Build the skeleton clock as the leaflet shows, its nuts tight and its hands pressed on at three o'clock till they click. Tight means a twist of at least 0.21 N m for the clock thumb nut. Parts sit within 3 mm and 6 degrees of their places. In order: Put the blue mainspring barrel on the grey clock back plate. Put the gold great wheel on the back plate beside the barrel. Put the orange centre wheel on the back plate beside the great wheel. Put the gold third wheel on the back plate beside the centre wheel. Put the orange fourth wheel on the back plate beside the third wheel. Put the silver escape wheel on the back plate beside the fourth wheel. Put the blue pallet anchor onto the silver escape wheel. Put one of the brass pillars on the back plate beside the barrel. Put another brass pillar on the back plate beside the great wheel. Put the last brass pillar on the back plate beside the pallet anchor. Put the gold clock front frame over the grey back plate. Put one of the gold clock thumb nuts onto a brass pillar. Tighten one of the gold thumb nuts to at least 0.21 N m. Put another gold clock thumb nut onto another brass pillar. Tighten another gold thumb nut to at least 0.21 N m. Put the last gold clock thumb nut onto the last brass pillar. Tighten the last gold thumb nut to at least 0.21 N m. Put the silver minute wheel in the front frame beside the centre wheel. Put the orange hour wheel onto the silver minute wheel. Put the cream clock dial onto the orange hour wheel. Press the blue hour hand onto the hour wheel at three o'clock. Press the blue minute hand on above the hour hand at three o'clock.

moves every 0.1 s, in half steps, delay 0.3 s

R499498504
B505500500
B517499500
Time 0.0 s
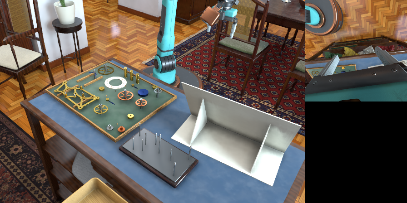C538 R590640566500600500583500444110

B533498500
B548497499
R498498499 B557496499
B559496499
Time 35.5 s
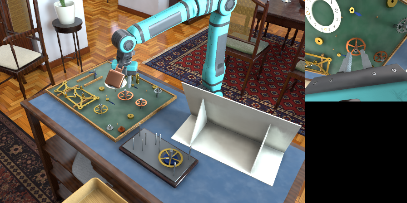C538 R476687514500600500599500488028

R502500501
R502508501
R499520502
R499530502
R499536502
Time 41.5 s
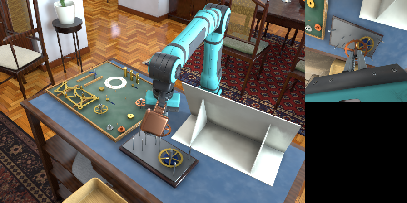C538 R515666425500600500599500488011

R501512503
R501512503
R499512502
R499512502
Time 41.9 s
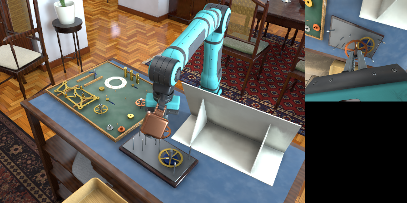C538 R516669425500600500599500488011

R499512502
R501512503
R501512503
R501512503
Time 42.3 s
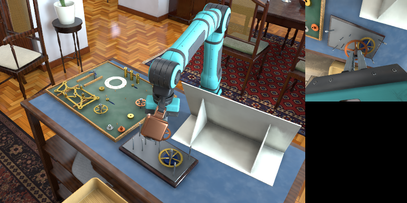C538 R515671425500600500599500488011

R499512502
R499514502
R499514502
R501514503
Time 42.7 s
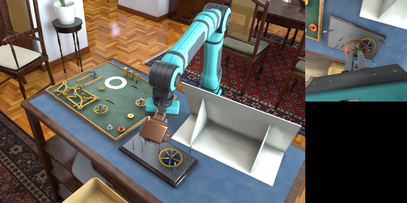C538 R516674425500600500599500488011

R501512503
R501512503
R501512503
R499512502
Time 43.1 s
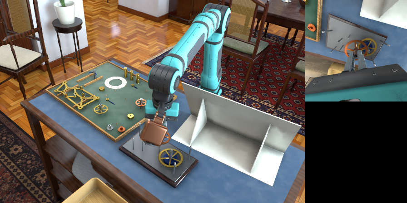C538 R515676425500600500599500488011

R499514502
R499514502
R501514503
R501512503
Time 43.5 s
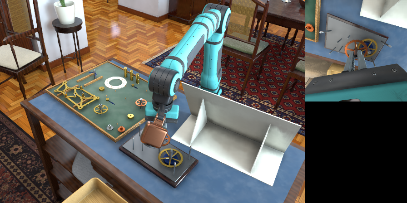C538 R516679425500600500599500488011

R501512503
R501512503
R499512502
R499512502
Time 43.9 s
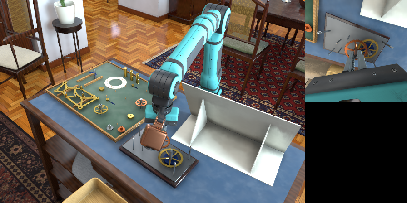C538 R515681425500600500599500488011

R499512502
R501514503
R501514503
R501514503
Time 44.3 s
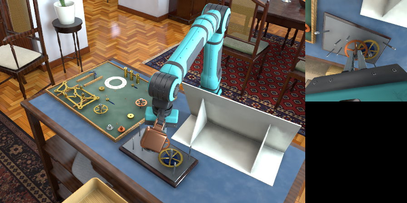C538 R515684425500600500599500488011

R499512502
R499512502
R499512502
R501512503
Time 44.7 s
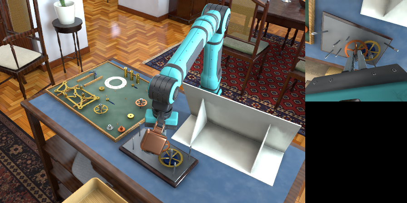C538 R516687425500600500599500488011

R501512503
R501514503
R501514503
R499514502
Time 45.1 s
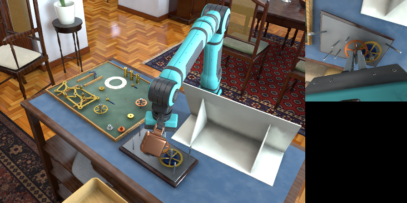C538 R515689425500600500599500488011

R499510502
R499508502
hold
R501502503
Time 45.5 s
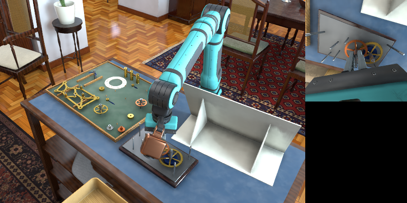C538 R516691425500600500599500488011

hold
hold
R501500503500500500514
R501500503500500500508
hold
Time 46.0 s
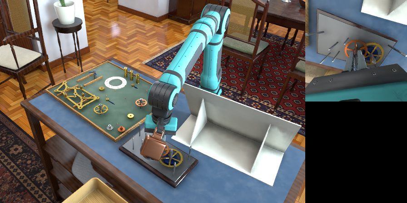C538 R515693425500600500599500488011

hold
R499492502
R499474502
R499448502
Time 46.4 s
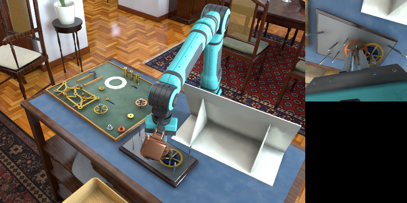C538 R516693425500600500599500488019

R499414502
R499390504
R491384512
R476396525500500500505
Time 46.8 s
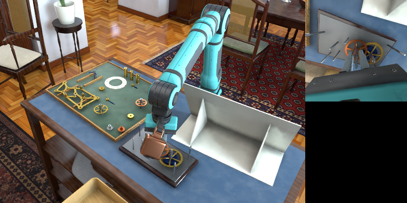C538 R515690425500600500599500488019

R450424550
R423456572
R401486592
R391506601
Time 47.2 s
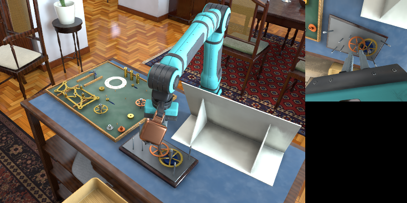C538 R514674426500600500599500488023

R388518604
R387524606
R387526606
R387526606500500500505
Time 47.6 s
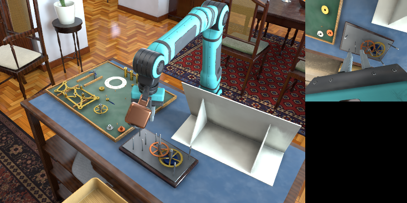C538 R499670440500600500599500488024

R387526606
R388526604
R388528604
R391532603
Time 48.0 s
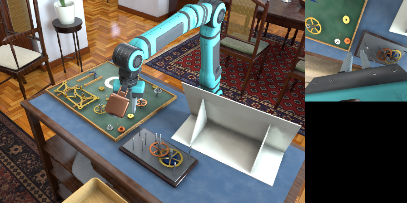C538 R484674455500600499599499488029

R394536600
R403540593501500503503
R422544574
R445544552501500503496
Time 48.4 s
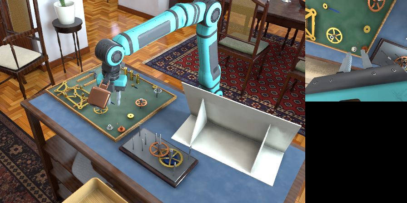C538 R466678471501600499599499488029

R470532530
hold
R498502506500500500506
R502498501500500500500
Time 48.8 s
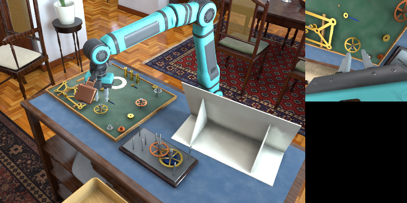C538 R452685483500600499599499488032

hold
hold
hold
hold
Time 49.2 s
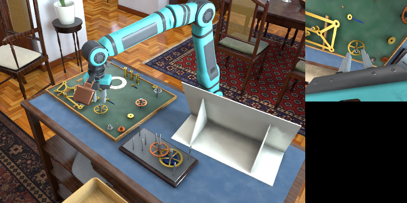C538 R450687485500600499599500488028

hold
hold
R505496498
hold
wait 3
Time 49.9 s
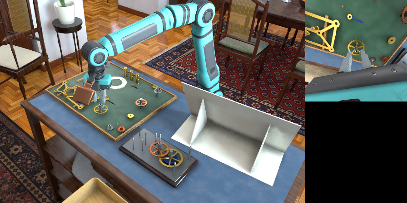C538 R450688485500600500599500488028

R502508501
R502520501
R501532503
R502536501
R504534501
R504528501
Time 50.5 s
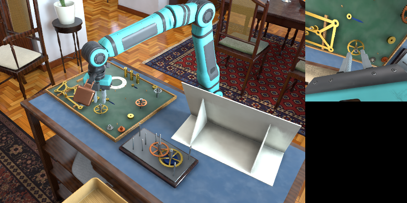C538 R450689485500600500599500488028

R502518501
hold
hold
R502498501501500503472
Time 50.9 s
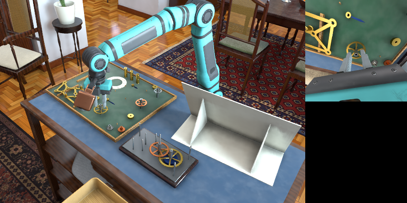C538 R450694485500600500599500488028

hold
hold
R504496501500500500500
R504494501
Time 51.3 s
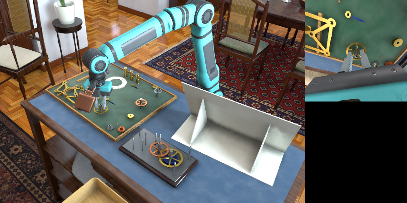C538 R450696485500600500599500488013

R504478501
R504458499
R508428496
R517410489
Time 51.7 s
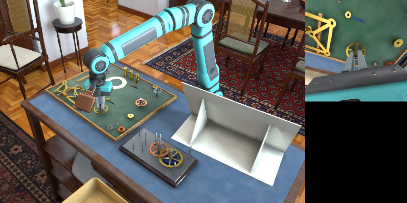C538 R450695485500600500599500488011

R538406471
R564416453
R587436436
R602452424
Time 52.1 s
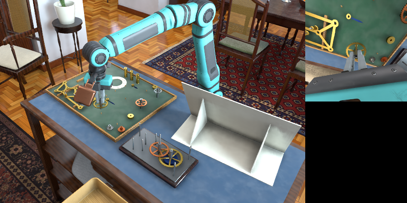C538 R452684483500600500599500488011

R608466418
R613476415
R614480413
R616482414
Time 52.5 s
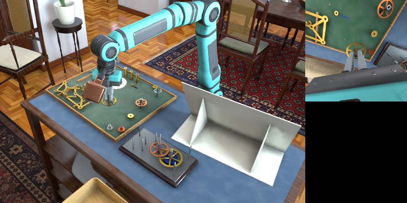C538 R466675473499600500599501488011

R614482413
R614482413
R614484413
R613488415
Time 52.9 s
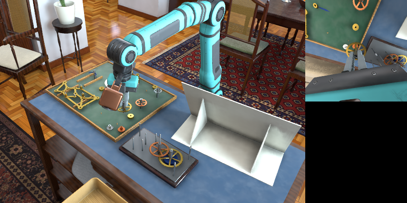C538 R481673461499600500599501488011

R610494418
R602502424
R584514439
R561524456
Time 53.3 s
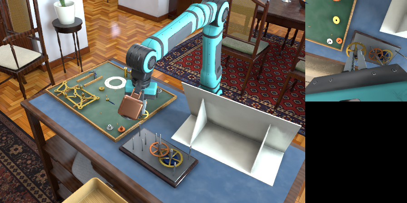C538 R499671447499600500599501488011

R534522476
hold
R505504498
hold
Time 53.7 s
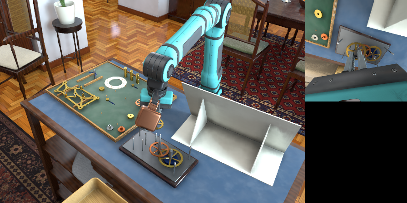C538 R512674437499600500599501488011

hold
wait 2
R499496504
hold
hold
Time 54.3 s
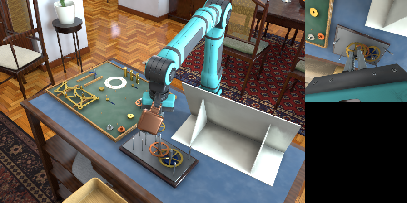C538 R513675436500600500599500488011

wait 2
R502500501
R502502501
R500506500498500499500
R500508500
R499512502
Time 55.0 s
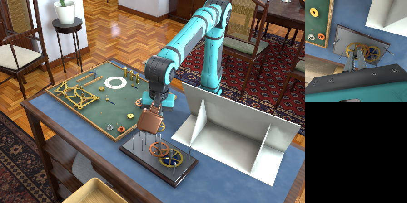C538 R512675437500600500599500488011

R501512503
R501514503
R501514503
R502514501
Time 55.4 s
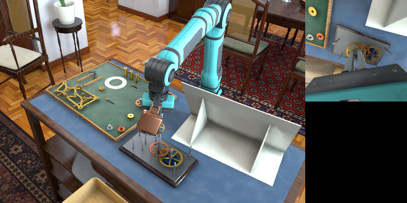C538 R512677436500600499599500488011

R502512501
R502512501
R499512502
R499514502
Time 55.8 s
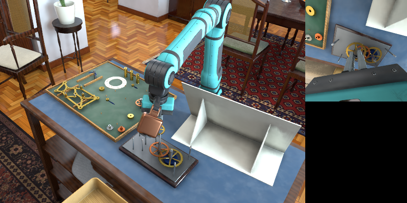C538 R512679436500600499599500488011

R499514502
R501514503
R501512503
R501512503
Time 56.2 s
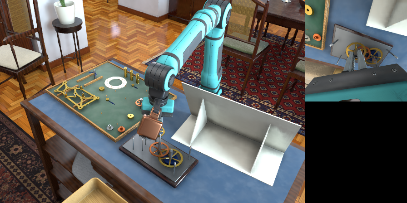C538 R512682436500600499599500488011

R501512503
R499514502
R500514500
R500512500
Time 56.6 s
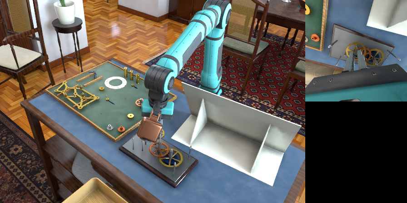C538 R512684436500600499599500488011

R502512501
R501512503
R501514503
R501514503
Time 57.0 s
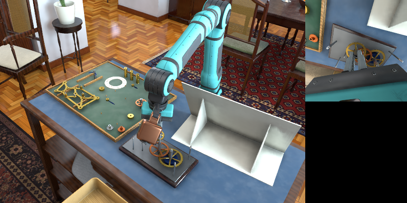C538 R512687436500600499599500488011

R501514503
R499512502
R500512500
R500512500
